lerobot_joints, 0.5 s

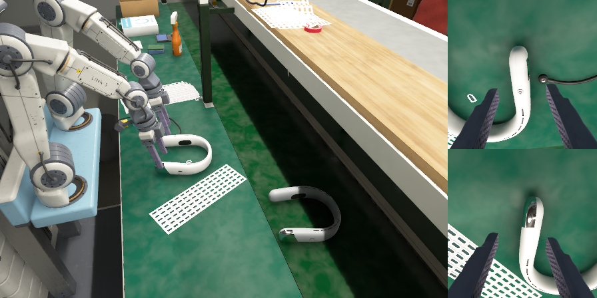R joints -12 -2 136 -3 36 33, 577 -132 86, 18 0 -98, 31 95 6, 55. L joints -24 8 125 0 35 17, 619 33 86, 20 -9 -98, 14 99 -6, 55. Torso joints 532. Camera 576 -911 766, 20 73 -65, 96 -26 0
{"right_j1.pos": -11.7, "right_j2.pos": -2.0, "right_j3.pos": 136.0, "right_j4.pos": -3.3, "right_j5.pos": 35.7, "right_j6.pos": 32.9, "right_grip.pos": 69, "left_j1.pos": -24.2, "left_j2.pos": 7.8, "left_j3.pos": 124.6, "left_j4.pos": -0.1, "left_j5.pos": 35.3, "left_j6.pos": 16.6, "left_grip.pos": 69, "t1.pos": 532.2}

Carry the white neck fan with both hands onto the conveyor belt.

{"right_j1.pos": -14.0, "right_j2.pos": -1.0, "right_j3.pos": 136.0, "right_j4.pos": -3.8, "right_j5.pos": 33.8, "right_j6.pos": 36.6, "right_grip.pos": 65, "left_j1.pos": -24.4, "left_j2.pos": 7.9, "left_j3.pos": 125.2, "left_j4.pos": 0.0, "left_j5.pos": 33.8, "left_j6.pos": 16.0, "left_grip.pos": 65, "t1.pos": 532.2}
